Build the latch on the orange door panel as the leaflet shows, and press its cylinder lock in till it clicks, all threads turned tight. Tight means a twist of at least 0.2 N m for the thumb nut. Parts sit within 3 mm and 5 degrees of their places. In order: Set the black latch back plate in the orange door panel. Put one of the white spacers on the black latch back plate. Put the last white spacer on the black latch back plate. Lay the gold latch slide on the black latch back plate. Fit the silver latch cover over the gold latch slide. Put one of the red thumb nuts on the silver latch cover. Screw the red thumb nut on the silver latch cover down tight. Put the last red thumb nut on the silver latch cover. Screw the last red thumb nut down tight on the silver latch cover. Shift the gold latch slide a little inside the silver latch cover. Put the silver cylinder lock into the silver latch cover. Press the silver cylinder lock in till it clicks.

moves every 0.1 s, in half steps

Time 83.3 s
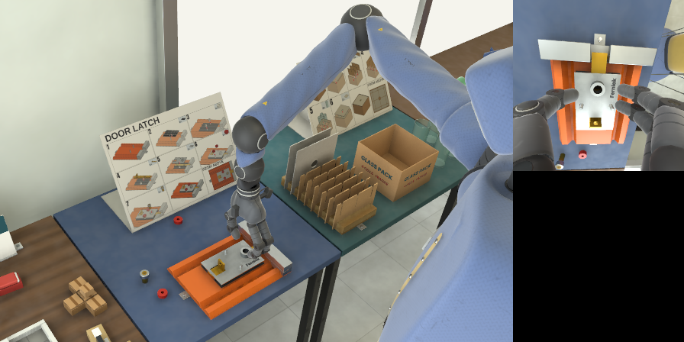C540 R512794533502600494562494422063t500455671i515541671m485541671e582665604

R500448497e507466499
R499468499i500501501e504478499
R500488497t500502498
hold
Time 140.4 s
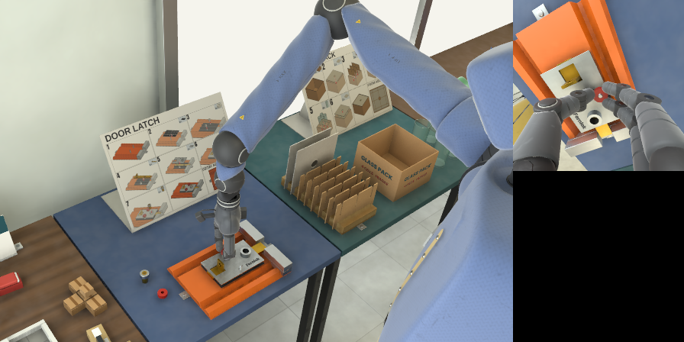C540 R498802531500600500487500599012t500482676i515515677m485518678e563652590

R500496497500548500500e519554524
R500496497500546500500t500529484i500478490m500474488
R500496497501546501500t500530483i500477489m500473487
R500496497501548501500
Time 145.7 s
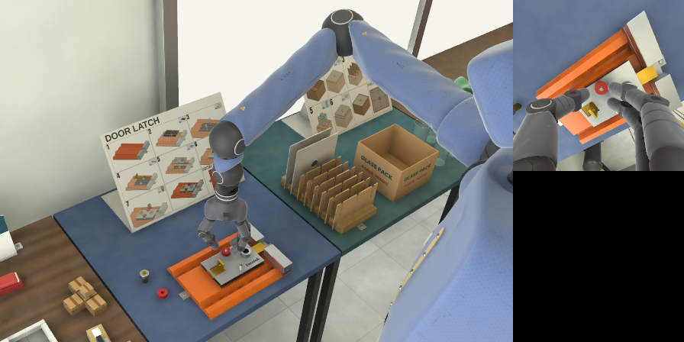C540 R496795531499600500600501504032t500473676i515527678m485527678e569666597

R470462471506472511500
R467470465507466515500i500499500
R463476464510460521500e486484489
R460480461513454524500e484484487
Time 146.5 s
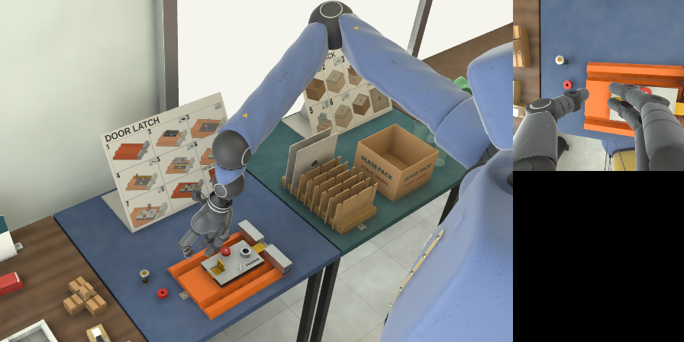C540 R478786515472596507573517566032t500472676i515527678m485527678e559658589

R449506458507446482500
R450508459504450473500
R456510462501456473500e434494438
R459514465500460477500
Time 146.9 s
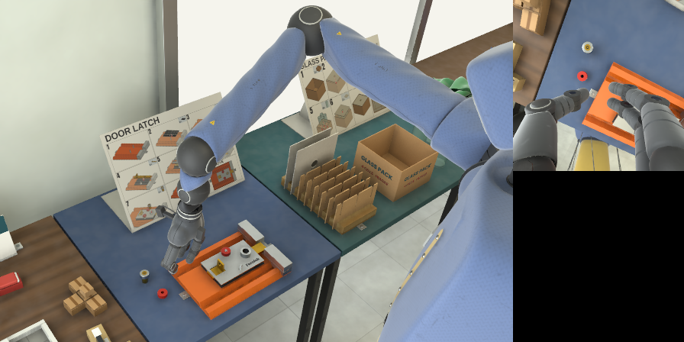C540 R468789506488599502545504589032t500472676i515527678m485527678e544656576

R463518469500466483500
R467522471500472486500
R471524475500478492500
R479528479500484494500
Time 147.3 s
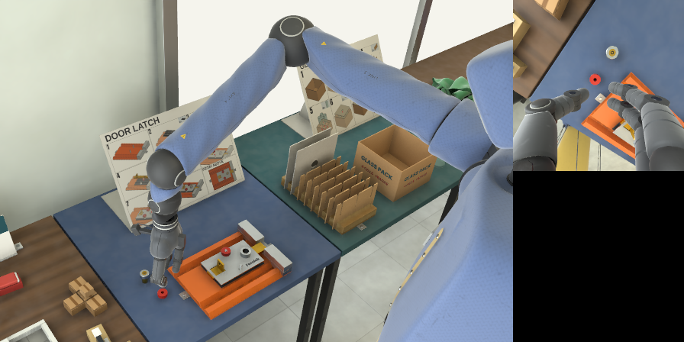C540 R460794500499600500523500597032t500472676i515527678m485527678e533659564

R489532486501492499500
R494532492
R499520496
R500506497499500501500
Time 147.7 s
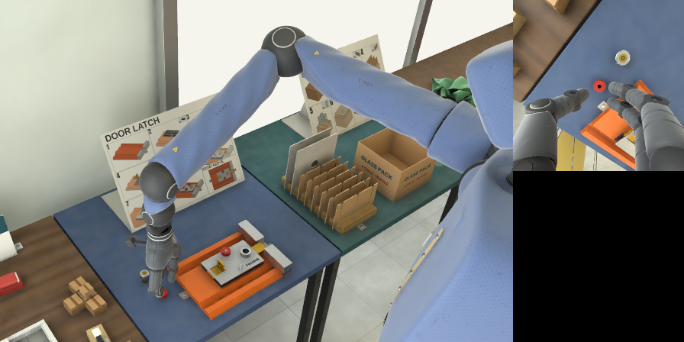C540 R458800499500600500520500598032t500472676i515527678m485527678e530663561

hold
hold
hold
R499508496
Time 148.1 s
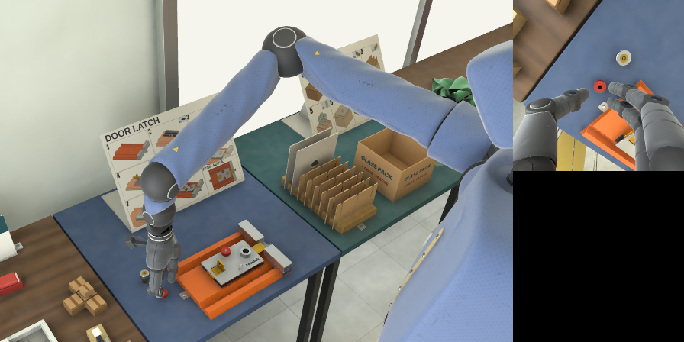C540 R458801499500600500520500598032t500472676i515527678m485527678e531663562

R497518497
R497524497
R497522497
R500520497
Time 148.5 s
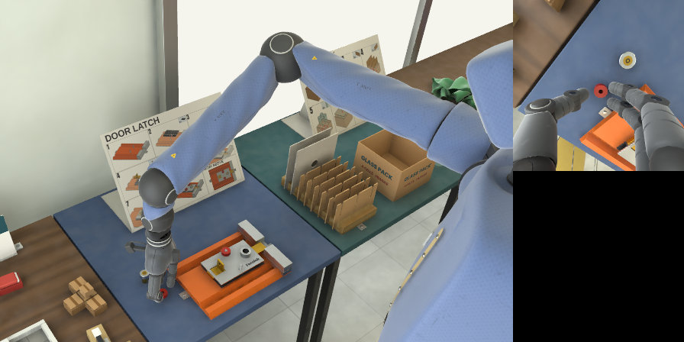C540 R457806499500600500520500598032t500472676i515527678m485527678e530667561

R500516497
R500510497
R500506497
hold
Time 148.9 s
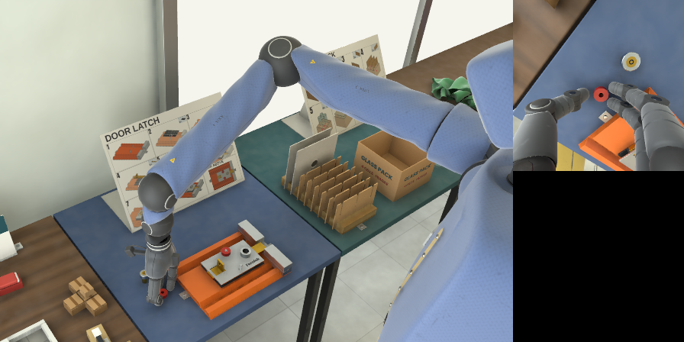C540 R457809499500600500520500598032t500472676i515527678m485527678e529669560

hold
hold
Rt500504501i500496501m500495500
Ri500496501
Rt500504500i500495500m500494500
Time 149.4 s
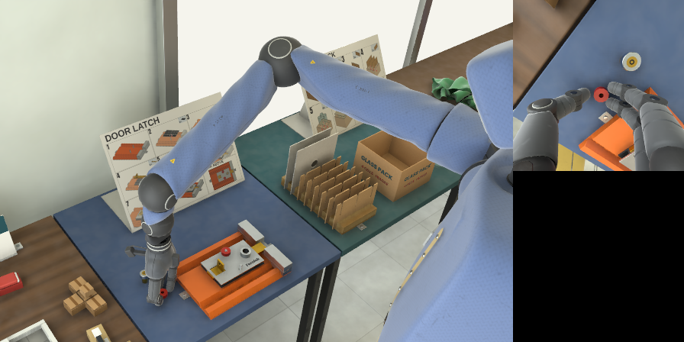C540 R457809498500600500520500598026t500475677i515524679m485524678e529669560

Rt500506500i500494500m500494500
Rt500506500i500494500m500494500
Rt500505500i500494500m500494500
Rt500501499i500498499m500499499
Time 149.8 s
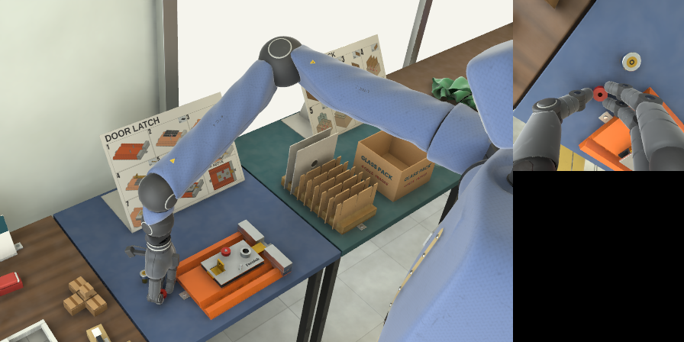C540 R457809498500600500520500598017t500480677i515519679m485518679e529669560

Rt500504498i500497498m500497498
Rt500507497i500495498m500495498
Rt500509497i500494498m500494498
hold
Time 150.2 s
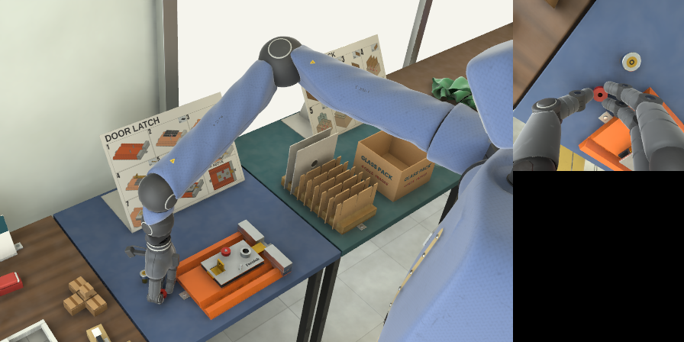C540 R457809499500600500520500598015t500481676i515518678m485517678e529669560

Ri500494498
hold
hold
R501480499
R504464499
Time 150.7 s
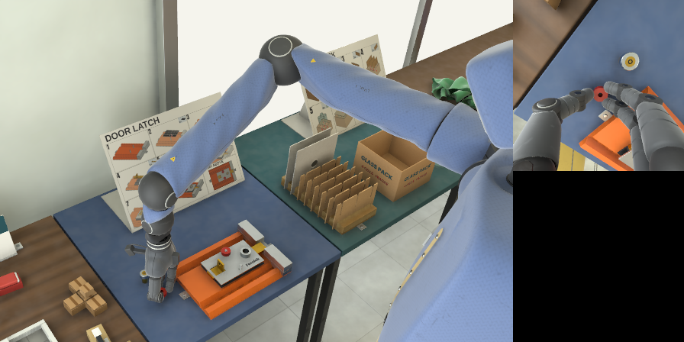C540 R457806499499600500520500598015t500481676i515518678m485518678e529668560

R518450504501496504500
R535446510503490508500
R547446515503484517500
R558452515503478523500e557452556
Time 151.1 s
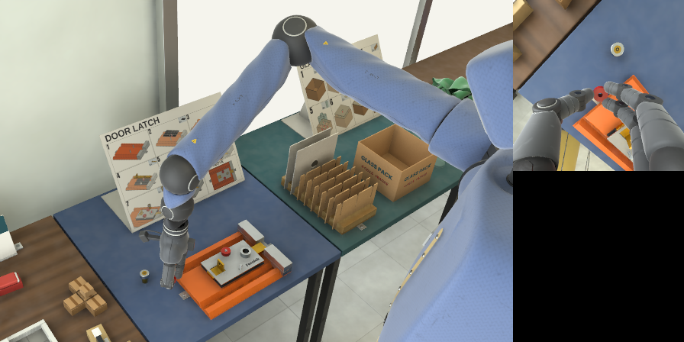C540 R465796501489599501511500599015t500481676i515518678m485518678e537659568

R567456518509474528500e566454562
R574458522513468530500e573462566
R588464527513460515500e570462554
R596468533511458497500
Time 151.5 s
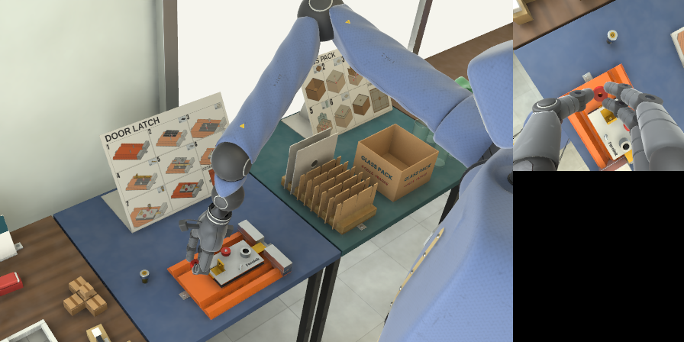C540 R483787508473596505484491598015t500481676i515518678m485518678e551649581

R589478532505462480500
R574490528500468469500
R564502523498472467500
R558508521497478472500
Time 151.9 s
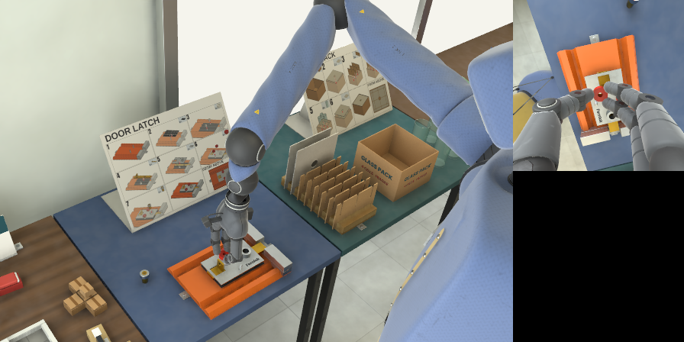C540 R499786514490600501460496591015t500481676i515518678m485518678e561643587

R555516518497482480500e519504515
R551524516498486487500e517512517
R535530512499494493500e509522511
R517532505
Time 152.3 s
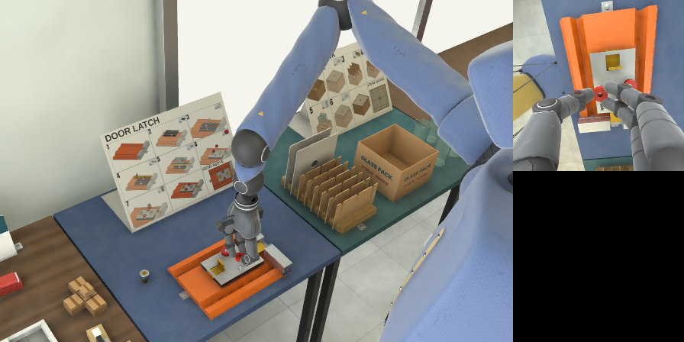C540 R509792518498600498452500588015t500481676i515518678m485518678e564645590

R506522500
R501510496
hold
hold
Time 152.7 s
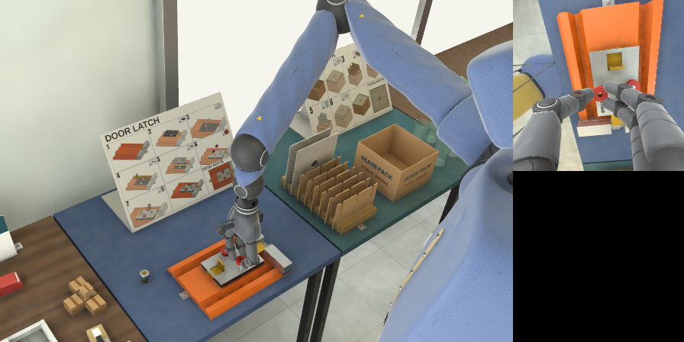C540 R509795518499600498453501588015t500481676i515518678m485518678e563648590

hold
R501502499
R501508499
R500508497
R500506497
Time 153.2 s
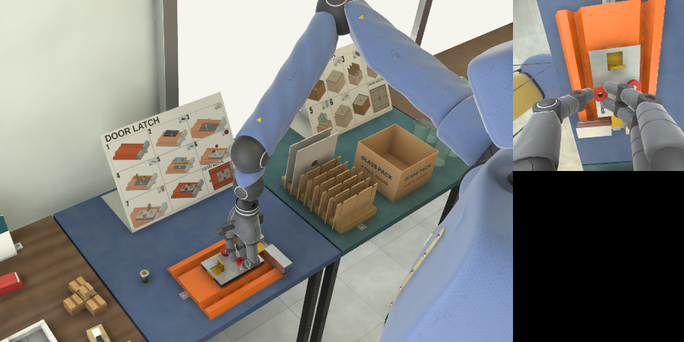C540 R509796518499600498453501588015t500481676i515518678m485518678e563649590

hold
R501500496
hold
hold
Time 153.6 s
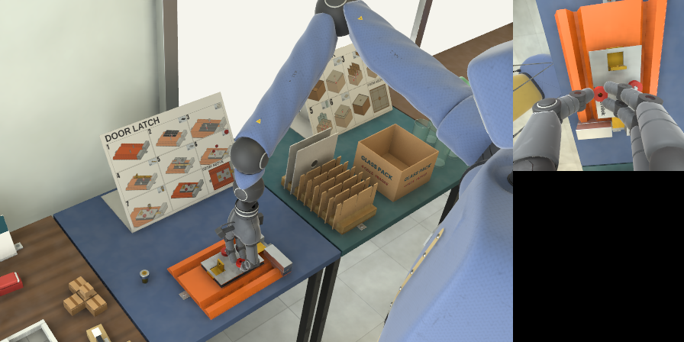C540 R509797518499600498453501588015t500481676i515518678m485518678e563649590

hold
hold
R501498499
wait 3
R501496499
hold
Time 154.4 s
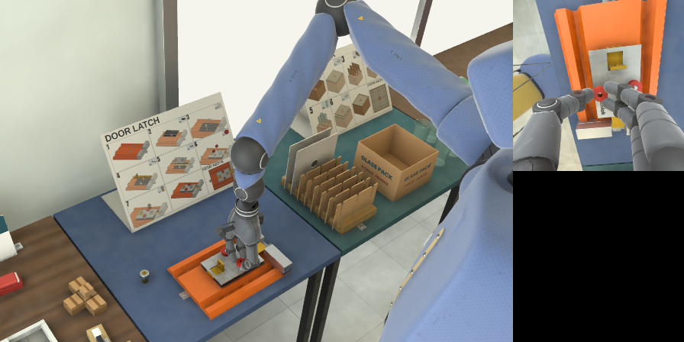C540 R509797518499600498453501588015t500481676i515518678m485518678e563649590

R501496499
R501496499
R501496499
hold
hold
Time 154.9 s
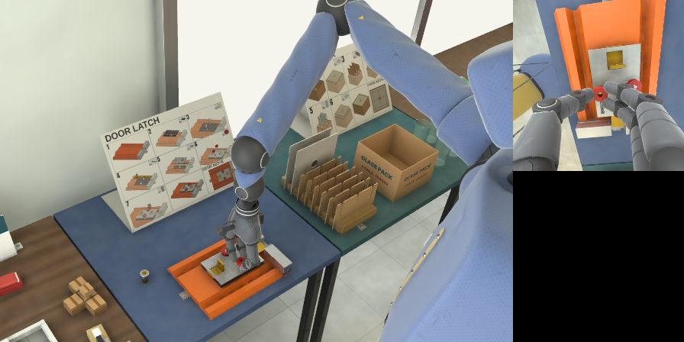C540 R509797518499600498453501588015t500481676i515518678m485518678e564649590

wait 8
R501498496
hold
R500502497
R500504497
R500506497
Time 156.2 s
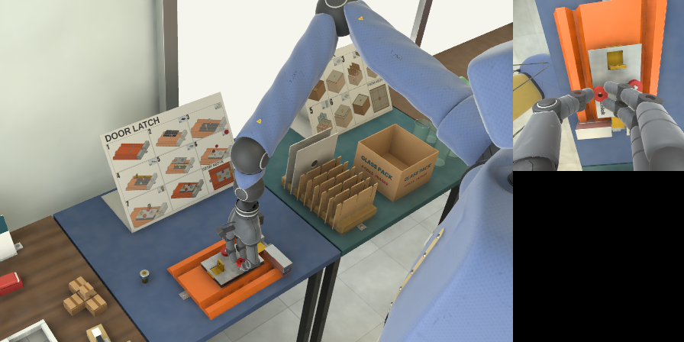C540 R509798518499600498453501588015t500481676i515518678m485518678e563650590

R500506497
R501506496
R501506496
R500506497
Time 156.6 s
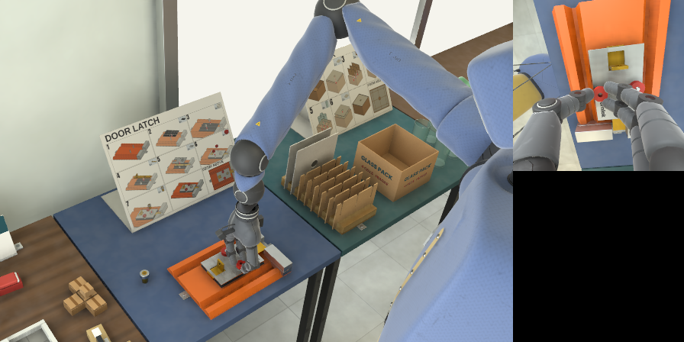C540 R509799518499600498453501588015t500481676i515518678m485518678e563651590

R501506499
hold
hold
R500498497
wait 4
R500498497500506500500
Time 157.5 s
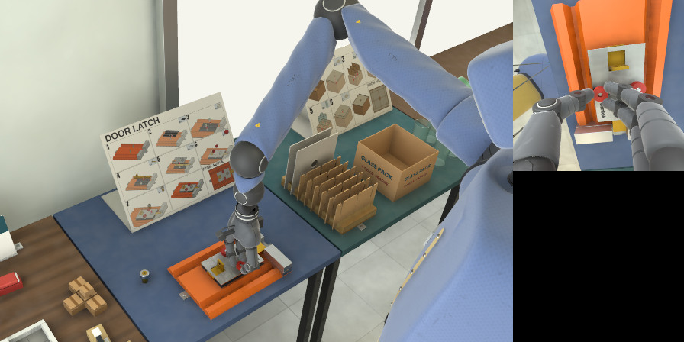C540 R509800518499600499453501588014t500481676i515518678m485517678e562652590

R500498497501538499500
R499498496503572497500
R499498496503588497500
R499498496501594499500e504522507
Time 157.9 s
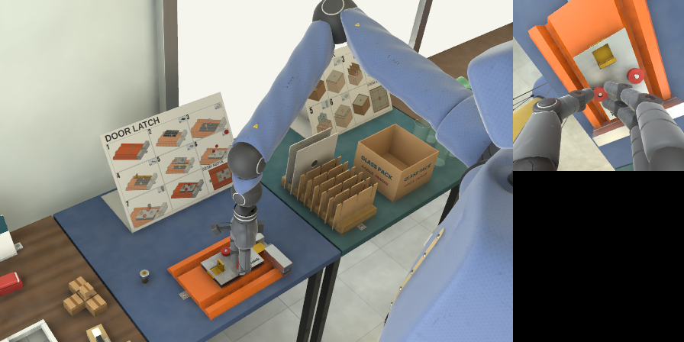C540 R509800518500600500496500600014t500481676i515518678m485517678e562656591

R499498496501596501500
R500498497501596501500
R499498499501594501500e510526513
R499498499501594501500
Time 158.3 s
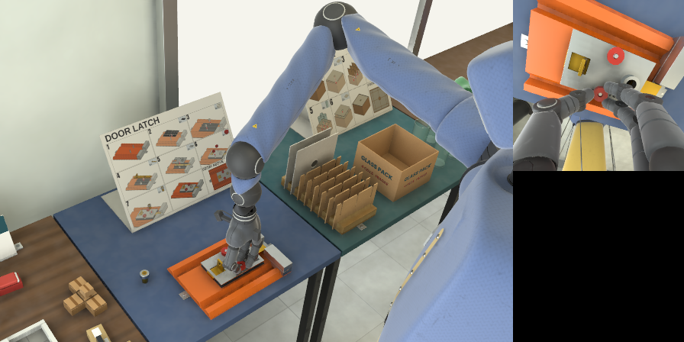C540 R509800518500600500564500577014t500481676i515518678m485517678e564660593

R499498499500596500500e510522510
R500498497500596500500
R500498497501594501500
R501498499501594501500
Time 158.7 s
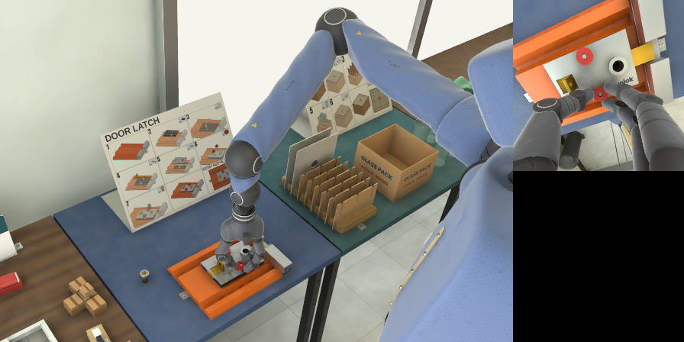C540 R508800518500600500599500514014t500481676i515518678m485517678e566665595

R501498499500594500500e510522507
R501498499500594500500
R501498499501596501500
R501498499501596501500e507524504
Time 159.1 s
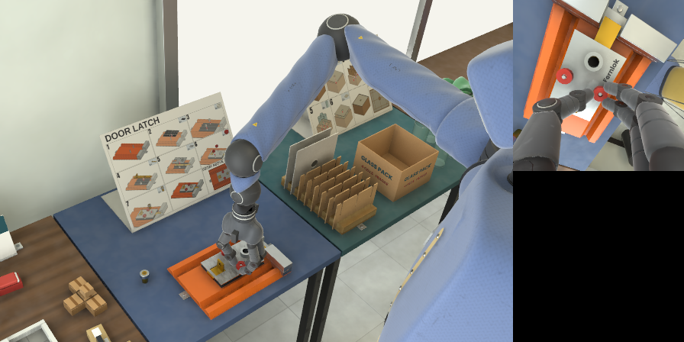C540 R508800519500600500584500445014t500481676i515518678m485517678e568670597

R503498497500596500500
R503498497500594500500
R503498497500594500500
R503498497501596501500
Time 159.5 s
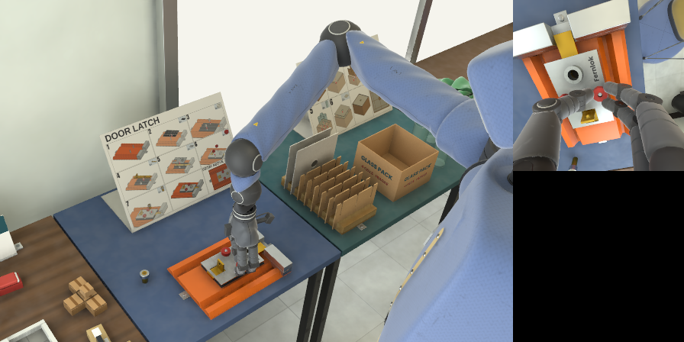C540 R509800519500600499526499403014t500481677i515518678m485517678e570675598

R504498496503596500500e503512503
R503498494500590500500
R501498496500558500500
R501498496500522500500
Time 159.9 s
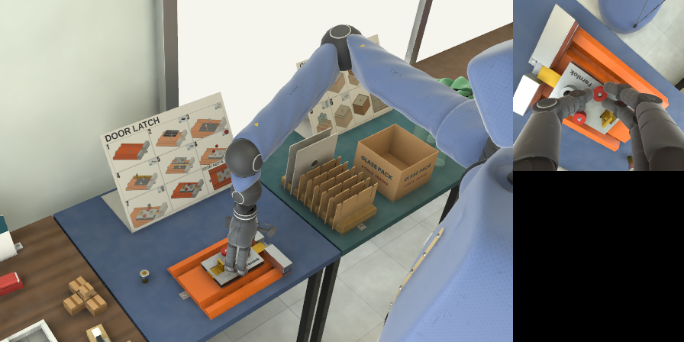C540 R509801519500600500465500406014t500480677i515517678m485517678e571678599

hold
hold
R500498497500500500500
hold
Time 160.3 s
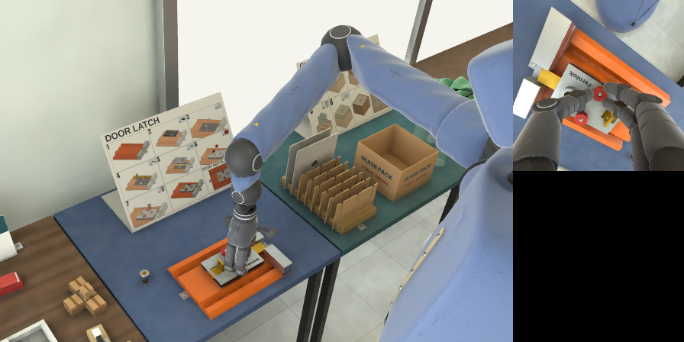C540 R509801519500600500463500407014t500480677i515517678m485517678e571678599

hold
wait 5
Rt500506498i500496499m500497499
Rt500502500i500499500m500499500e500494500
R501496496t500499500i500501500m500501500
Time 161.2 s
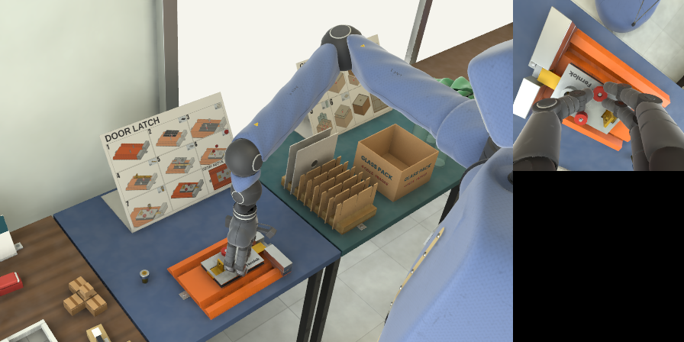C540 R509801519500600500464500407015t500480677i515518678m485517678e571678598

Rt500498500i500502500m500502500
Rt500497500i500503500m500503500
Re499492499
hold
